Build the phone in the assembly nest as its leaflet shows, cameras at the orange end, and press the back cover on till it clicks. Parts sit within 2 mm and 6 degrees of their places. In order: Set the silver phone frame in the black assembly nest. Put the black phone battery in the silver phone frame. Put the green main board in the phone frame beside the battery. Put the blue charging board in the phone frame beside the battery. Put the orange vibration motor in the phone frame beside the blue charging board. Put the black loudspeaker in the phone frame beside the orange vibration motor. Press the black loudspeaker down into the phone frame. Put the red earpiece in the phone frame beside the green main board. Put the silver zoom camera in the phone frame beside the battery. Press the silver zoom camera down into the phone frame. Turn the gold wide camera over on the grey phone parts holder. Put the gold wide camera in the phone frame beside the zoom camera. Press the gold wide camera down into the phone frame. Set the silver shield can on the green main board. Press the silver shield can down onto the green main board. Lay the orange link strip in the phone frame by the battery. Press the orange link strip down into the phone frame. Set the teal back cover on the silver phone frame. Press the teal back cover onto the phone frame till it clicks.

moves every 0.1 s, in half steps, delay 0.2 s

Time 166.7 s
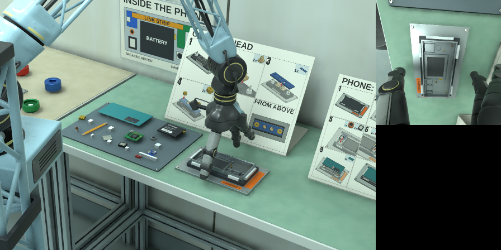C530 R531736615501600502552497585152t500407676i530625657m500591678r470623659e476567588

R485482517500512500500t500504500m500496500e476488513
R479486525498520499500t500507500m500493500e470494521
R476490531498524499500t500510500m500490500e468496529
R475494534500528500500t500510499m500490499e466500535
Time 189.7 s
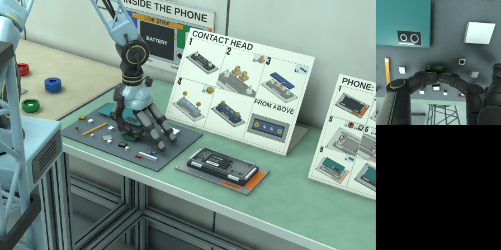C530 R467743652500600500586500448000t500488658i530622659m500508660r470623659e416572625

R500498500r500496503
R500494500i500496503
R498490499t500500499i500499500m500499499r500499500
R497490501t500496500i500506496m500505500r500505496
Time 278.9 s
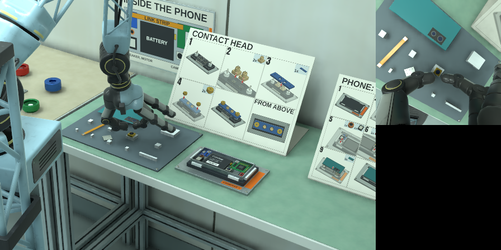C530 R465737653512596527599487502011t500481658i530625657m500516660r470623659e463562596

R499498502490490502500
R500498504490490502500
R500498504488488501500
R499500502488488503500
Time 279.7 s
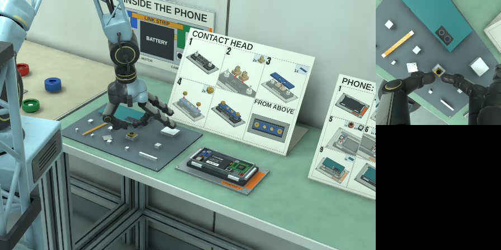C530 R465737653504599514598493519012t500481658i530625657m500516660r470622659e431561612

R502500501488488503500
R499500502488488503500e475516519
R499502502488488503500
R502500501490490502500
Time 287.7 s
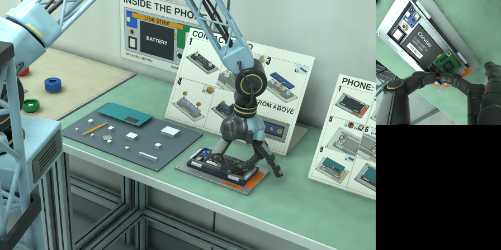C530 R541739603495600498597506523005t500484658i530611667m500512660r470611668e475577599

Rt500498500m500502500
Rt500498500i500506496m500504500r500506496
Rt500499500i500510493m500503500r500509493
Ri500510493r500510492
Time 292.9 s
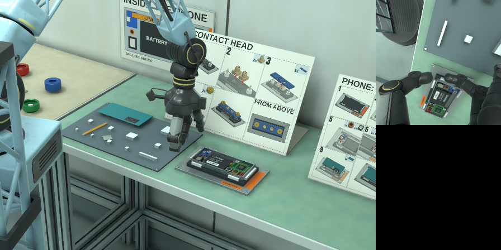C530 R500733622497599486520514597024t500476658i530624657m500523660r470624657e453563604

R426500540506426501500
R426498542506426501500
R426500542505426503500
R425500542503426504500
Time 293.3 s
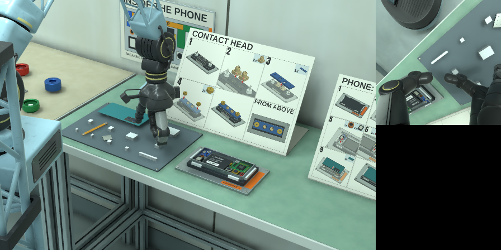C530 R484732631504599490466511594024t500476658i530624657m500523660r470624657e446559604

R426500540503426504500
R427502541505424504500e483494503
R427504541505424504500e489498504
R429508541502426505500
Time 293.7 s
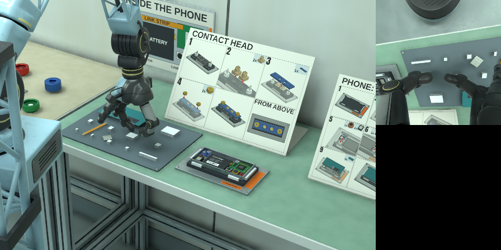C530 R469732640506600495422508562024t500476658i530624657m500523660r470624657e441557604

R430510540502426505500
R439516535502426505500
R450522529502428505500
R465526521500438504500
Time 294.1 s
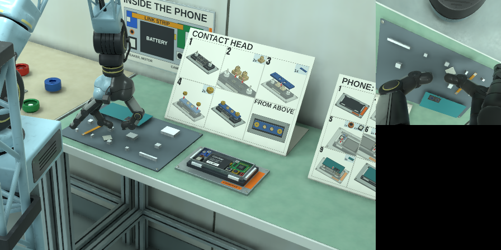C530 R454734648504600499401504512024t500476658i530624657m500523660r470624657e440557606

R479526512500452504500
R491520505500470504500
R497512501501484503500
hold
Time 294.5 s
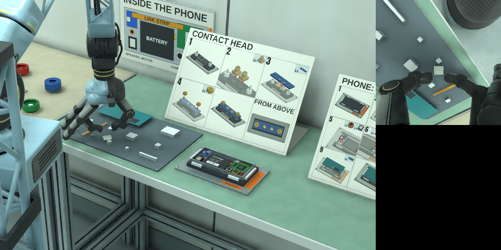C530 R447739652501600500404501471024t500476658i530624657m500523660r470624657e444562608

hold
R500500500
hold
hold
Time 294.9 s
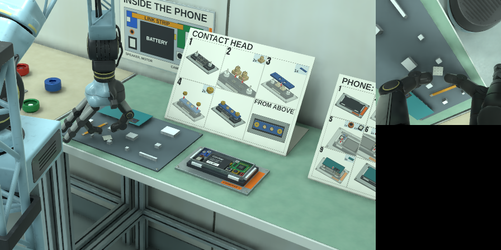C530 R447740652500600500406500466024t500476658i530624657m500523660r470624657e446563609

hold
hold
R499508502
R499516502
R499520502
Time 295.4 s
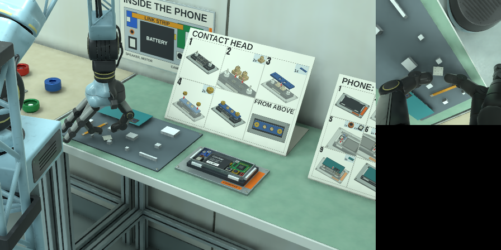C530 R447741652500600501406500467024t500476658i530624657m500523660r470624657e446564609

R498518499
R499514497
R500510500
hold
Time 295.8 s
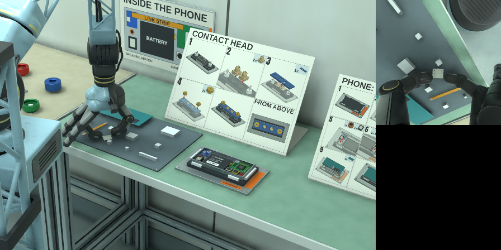C530 R447745652500600500406500467024t500476658i530624657m500523660r470624657e446566611

R500502500
Rm500498500
Rt500504500m500495500
Rm500495500
Rt500504500m500495500
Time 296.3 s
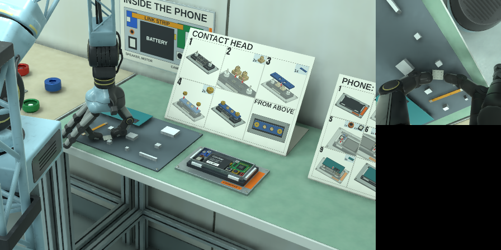C530 R447746652500600500406500467023t500476658i530624657m500522660r470624657e446567612

Rt500499500m500499500
Rt500500499i500498502m500496498r500497502
Ri500494505r500493506
Rt500502499i500493506m500496498r500493506
Ri500492506r500494505
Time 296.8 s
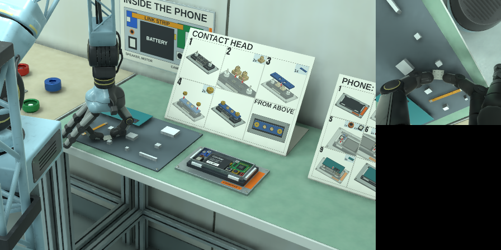C530 R447745652500600500406500467018t500477658i530624657m500519661r470624658e446567612

Ri500492506r500493505
hold
Ri500496503r500495503
R500494500
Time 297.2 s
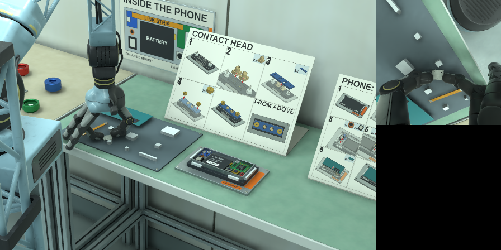C530 R447746652500600500406500467018t500477658i530615664m500518660r470616664e446567612

R500486500
R503472499
R509458495500502500500
R529452485500510500500
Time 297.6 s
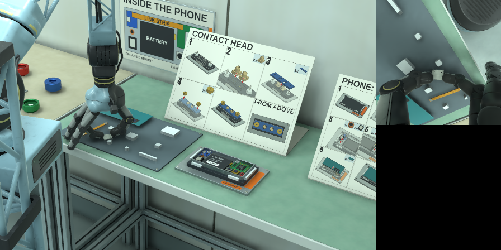C530 R447745653500600500406500467018t500477658i530612667m500518660r470611667e446566611

R553452477500520500500
R579464465499538502500
R598476458499552502500
R607488453499566502500e535492464
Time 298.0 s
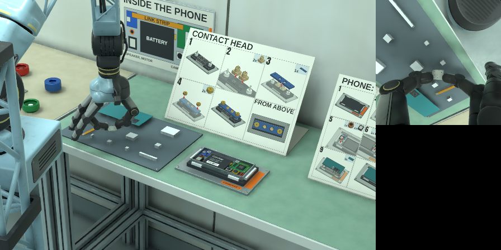C530 R452735650500600501404501474018t500477658i530611667m500518660r470611667e449559603

R608494454500574500500e530496470
R607498453498576499500
R607500452498576499500
R609500453500576500500
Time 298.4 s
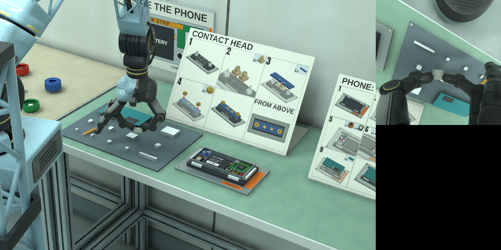C530 R471732642500600501401500511018t500477658i530611667m500518660r470611667e457557595

R607500453500576500500
R607498453501574498500
R607500453501574498500
R607500453500576500500
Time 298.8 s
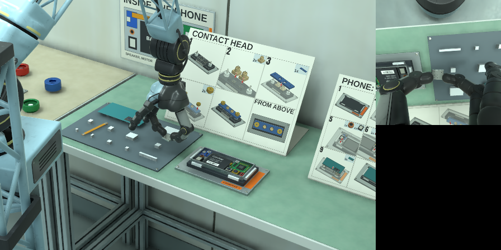C530 R493732632500600500422500562018t500477658i530611667m500518660r470611667e465559589

R607500453500576500500
R607500453500576500500
R604502454500576500500e529526500
R595506459500576500500
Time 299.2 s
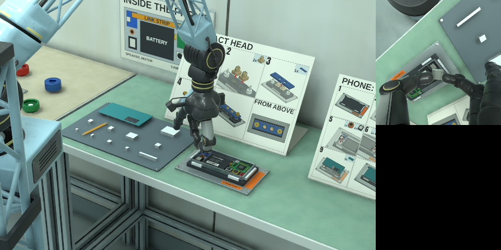C530 R518732621500600500473500596018t500477658i530611667m500518660r470611667e472562586

R580508467501572498500
R559512473499562497500
R545512480498548499500
R525514490500532500500
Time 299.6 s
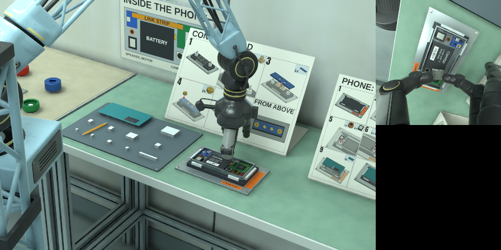C530 R538733613500600500528500596018t500477658i530611667m500518660r470611667e478568586

R512510494501516498500
R504506497501506498500
R500502500
hold
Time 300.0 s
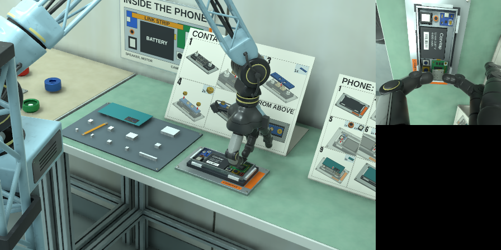C530 R545735610500600500552500585018t500477658i530611667m500518660r470611667e480572588

hold
hold
hold
hold
R500506500501500498500
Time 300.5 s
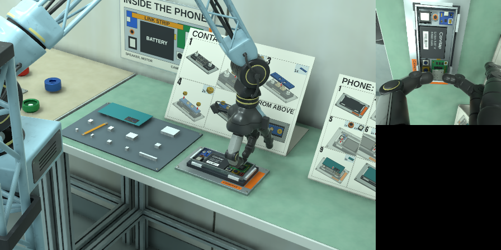C530 R545736610500600500552500585018t500477658i530611667m500518660r470611667e481572588

R500514500504500497500
R500516500504498497500
R502514501
R502510501501500498500
R500506500
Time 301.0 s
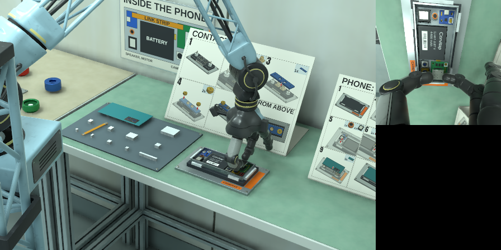C530 R545738610502600502552498586018t500477658i530611667m500518660r470611667e482573587

R501502498
R500502500i500499500m500498499
Rt500501500m500499500
Rt500499500i500501500m500501500
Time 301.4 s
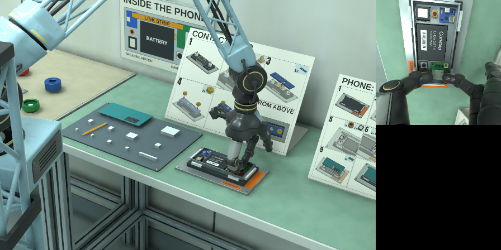C530 R545739610502600502552497586018t500477658i530611667m500518660r470611667e483573587

Ri500501500
Rt500498500m500501500
Rt500498500m500502500
Rt500497500m500502500
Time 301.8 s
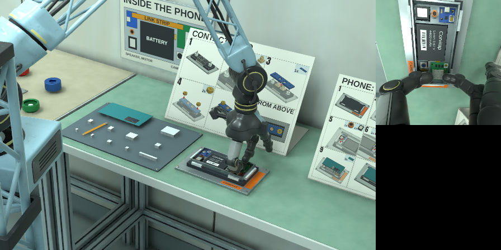C530 R545740610502600502552497586018t500477658i530612667m500519660r470611667e483574588

hold
Rt500497501
Rt500497501
hold
Rt500497501
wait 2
R498496499
R498490499500502500500
R500480500503510499500t500499501i500501499m500501500r500501499
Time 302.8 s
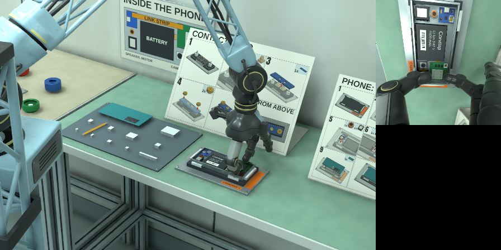C530 R545740610502600502552497586024t500474658i530611668m500521660r470611667e483574588

R505472503506522496500t500502500i500507495r500507495
R519476507509538495500t500503500i500510492r500510493
R528488511510552494500t500503499i500510492
R525508512509554491500i500507494r500507495
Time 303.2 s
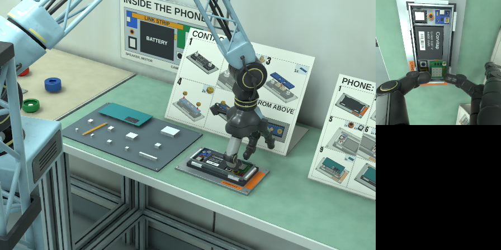C530 R545737610503600503556496583026t500472659i530611667m500521661r470611667e481571586

R512522508509548491500i500505496r500505496
R501522503505532494500t500501500
R500516500503518495500
R500514500r500501499
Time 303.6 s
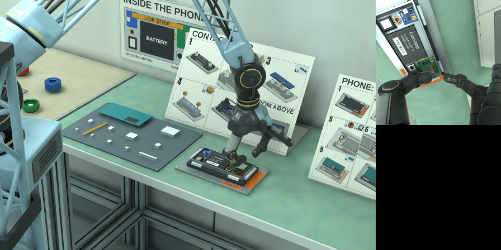C530 R550737612511599507583487555024t500475658i530623658m500522661r470623658e480572589

R500516500
R500516500
R502516501
R501516503
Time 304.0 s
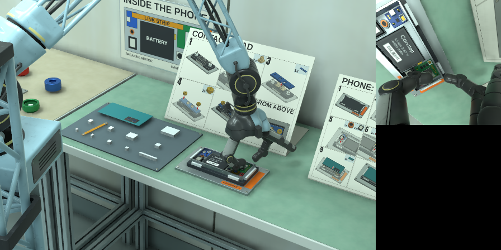C530 R550739612514599508587484547022t500476657i530625657m500522661r470624657e480573591

Rt500498503
Rt500498504
Rt500497505
hold
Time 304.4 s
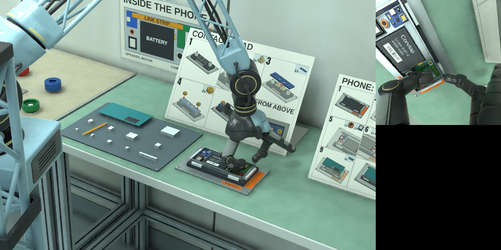C530 R550740612513599507587485547021t500477655i530625657m500522661r470625657e480574591

Rt500497505
Rt500496505
hold
R502514501t500496505
Rt500495506
hold
R502510501
R502502501
R499488502t500494505
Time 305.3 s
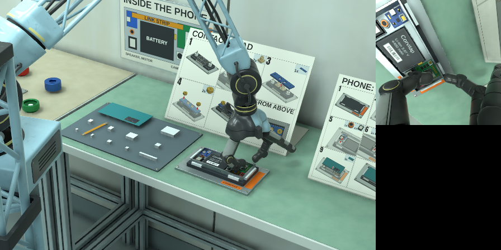C530 R550740612513599507587485548022t500477657i530625657m500522661r470625657e480574591

R494474504501498498500t500493504m500501499
R472466511500490500500t500491502m500505499
R449468522500478500500t500493498m500508500
R426480533499460502500t500493496m500511500
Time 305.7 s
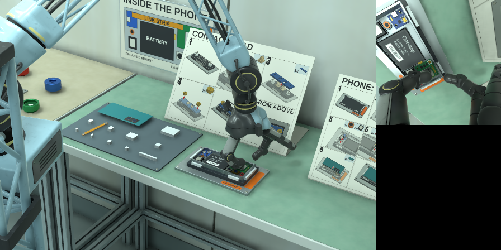C530 R550737613514599507586484548026t500472662i530625657m500522660r470625657e478572590

R415488539499444502500t500492501m500512505e479470488
R409494541497430501500t500491507m500512509e485474484
R407498542496422503500t500490513m500508512e493480483
R409498541496420503500t500490514m500507512
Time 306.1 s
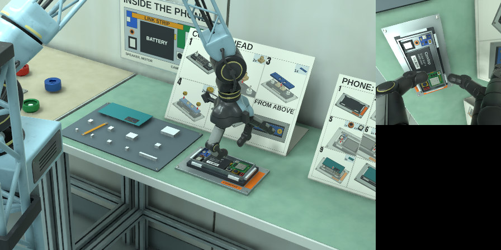C530 R536732619511599510571485569045t500464660i530625657m500533661r470625657e473564588

R409500541496418503500t500491509m500509509
R409500543495418502500
R407500542495420502500t500498501
R408500544496420500500
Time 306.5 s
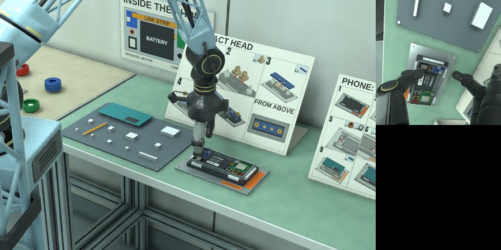C530 R517732628503599512521488597070t500452675i530625657m500545676r470625657e471561585

R408500544497420501500
R407502542496420500500t500500499
R407502542496420498500
R406500544496420498500t500499500
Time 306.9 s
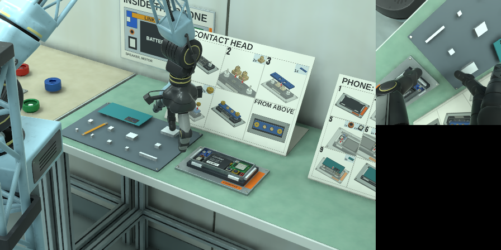C530 R500732636498600509470491595077t500449676i530625657m500549678r470625657e467559588

R408500544498420499500
R408500544499420497500e465502532
R406500544499420497500
R404500543497420496500
